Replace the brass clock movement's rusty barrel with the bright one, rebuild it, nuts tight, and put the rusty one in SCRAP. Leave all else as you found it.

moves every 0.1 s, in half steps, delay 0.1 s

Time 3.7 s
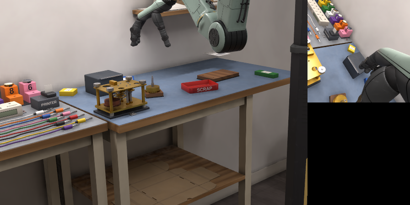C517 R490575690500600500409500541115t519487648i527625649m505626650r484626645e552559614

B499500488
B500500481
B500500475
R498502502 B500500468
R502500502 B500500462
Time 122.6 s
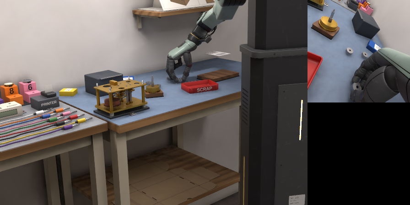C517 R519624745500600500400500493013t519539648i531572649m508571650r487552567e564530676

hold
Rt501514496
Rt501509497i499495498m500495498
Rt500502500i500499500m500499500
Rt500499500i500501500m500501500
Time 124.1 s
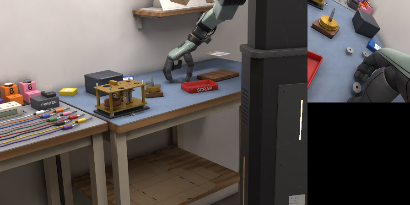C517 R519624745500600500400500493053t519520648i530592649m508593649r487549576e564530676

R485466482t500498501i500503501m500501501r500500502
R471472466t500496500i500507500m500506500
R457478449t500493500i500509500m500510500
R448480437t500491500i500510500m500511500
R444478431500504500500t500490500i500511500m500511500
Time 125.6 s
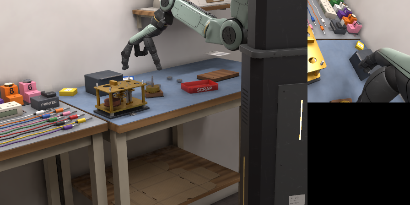C517 R479597692501600501407500536115t520487648i531625649m508625650r487549580e562560621

R449490401499532502500
R451496402499530502500
R454500402497528501500
R458502406498526499500
R460504414500524500500
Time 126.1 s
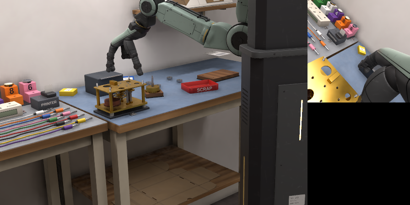C517 R465594664500600500422500562115t520487648i531625649m508625650r487549580e564561610

R469504435499518502500
R482504458497512501500
R491502479
hold
hold
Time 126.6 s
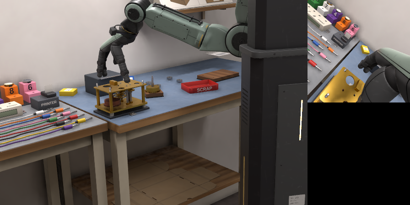C517 R458595649500600500432500573115t520487648i531625649m508625650r487549580e562561607

hold
hold
hold
Ri499500500r500499504
Ri498500500m499501500r499499524
Ri497500500m498501500r497528556
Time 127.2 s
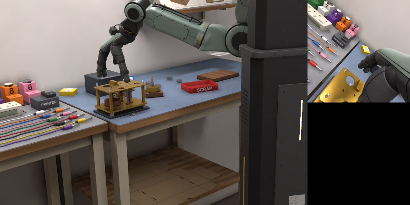C517 R458595649500600500432500573115t520487648i530625649m508625650r487547583e562561607

Rm497500500r497560559
Rr498572535
Rr500550508
Rr500522498
Rr500508499
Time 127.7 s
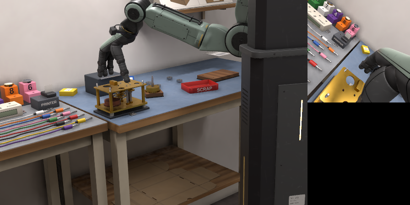C517 R458595649500600500432500573115t520487648i528625649m505626650r484621646e562561607

R500508500
R503522499r500502500
R504532500
R502532501
R500530500
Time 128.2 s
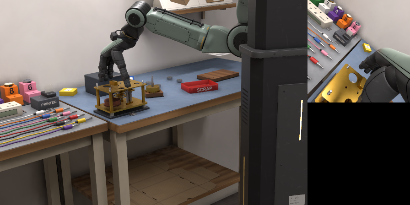C517 R459600649500600500432500573115t520487648i528625649m505626650r484626646e563561607

R500528500
R500520500t499503501i500497501m500497500r500497500
R500508500t499504501i500495501m500495500r500495500
Rt500504501i500495501
R500500500t500504501i500496500m500496500r500496500
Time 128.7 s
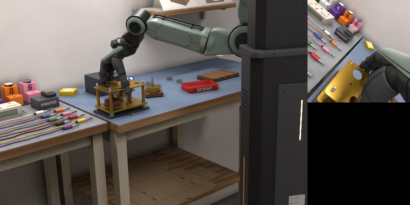C517 R458606649500600500432500573112t519490648i528621650m505622650r484622646e564561607

Rt500503500i500501500m500496500r500496500
Rt500504500m500496500r500496500
Rt500498500m500495500r500496500
Rm500495500r500496500
Rm500495500r500496500
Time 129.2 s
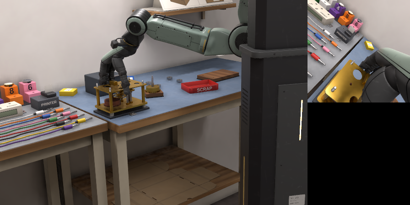C517 R458606649500600500432500573107t519492649i528622650m505615650r484616646e564561607

Rt500505501i500498501m500499500r500498500
Rt500516503i499493502m500497500
Rt500525503i499487503m500495500r500497500
Rt500527503i499486503m500493500r500496500
R500496500t500525502m500492500r500495500
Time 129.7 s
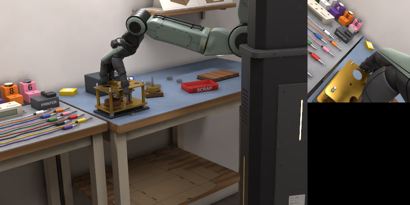C517 R458606649500600500432500573102t520496650i527620651m505614650r484614645e564561607

R500490500i500486503
R500484500
R500480500r500495501
R502478501
R500474500
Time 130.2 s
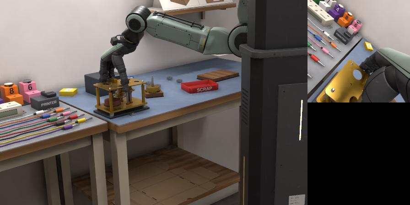C517 R458603649500600500432500573101t520496650i527620651m505613650r483614646e564561607

R500474500
R501474498
R501478498
R500486500
hold
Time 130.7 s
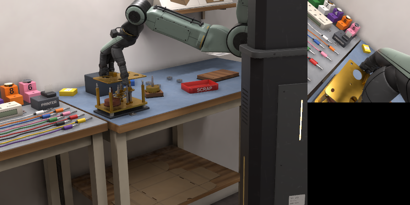C517 R458597649500600500432500573101t520496650i527620651m505613650r483614646e563561607

Rt498524502r501496500
hold
R504494509
R514488528
R523486549
R529490568
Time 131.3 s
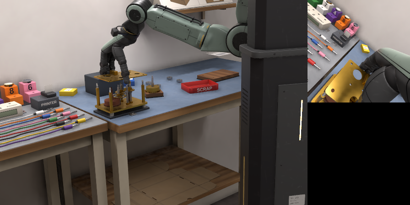C517 R460596651500600500432500573101t519496650i527620651m505613650r484614646e563561608

R534492580503500499500
R535494581
R535498581
R534500580
R535504578
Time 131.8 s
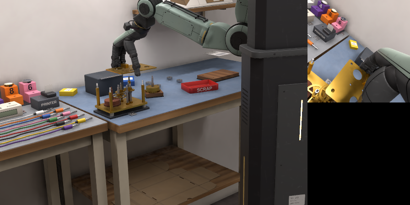C517 R468595673500600500432500573101t519496650i527620651m505613650r484614646e564561611

R536506579
R535508581
R534510580
R535514578502500496500
R533514577
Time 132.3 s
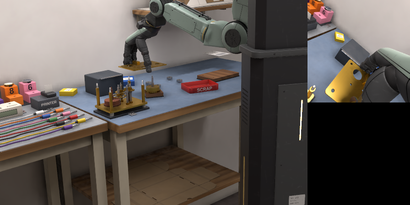C517 R478598695500600500432500573101t519496650i527620651m505613650r484614646e562560618

R533516577
R533516577
R536520577
R534522576i501487503r500495500
R532528575
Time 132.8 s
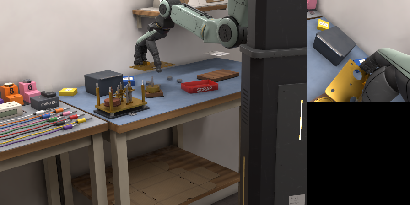C517 R488604717501600500432501573101t519496650i527620651m505613650r484614646e560558628

R530534571
R529542564503500499500
R524548556
R518548542
R512542525
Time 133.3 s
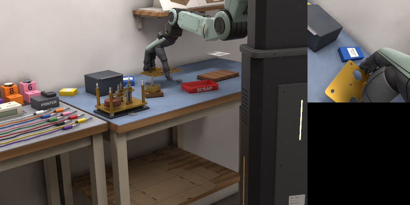C517 R496615736502600500431501573101t519496650i528620651m505613650r484614645e558553640

R504532509
R500522500
R499510497
R500502500
R500498500
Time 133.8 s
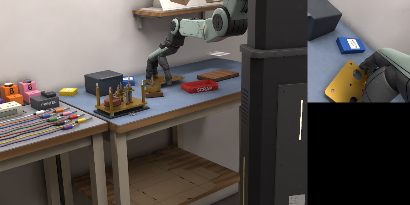C517 R497624739502600501432501573101t519496650i528620651m505613650r484614645e558552644

hold
hold
hold
Rt499519502i500490502m500494500
R500500500t500507501i500496501m500498500r500498500
Rt500501500i500501500m500501500r500501500
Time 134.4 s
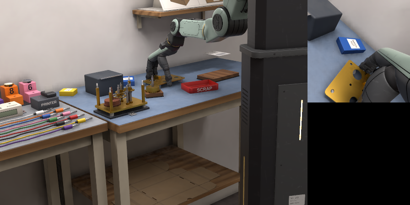C517 R497624739502600501432500573102t519495649i528620651m505613650r484614645e558552644

Rt500502501i500501500m500501500r500501500
Rt500502501i500502500m500501500r500501500
hold
Rt500502501i500502500m500501500r500502500
Rt500498500m500504500r500505500
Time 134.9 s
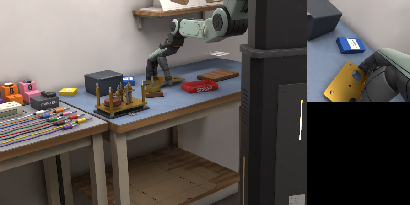C517 R497624739502600501432500573106t519492649i528620651m505615650r484614645e558552644

Rt500496499i500503499m500510500r500509500
Rt500494498i500503499m500511499r500509500
Rt500496499i500503499m500506499r500507500
R501496498r500503500
R501478498
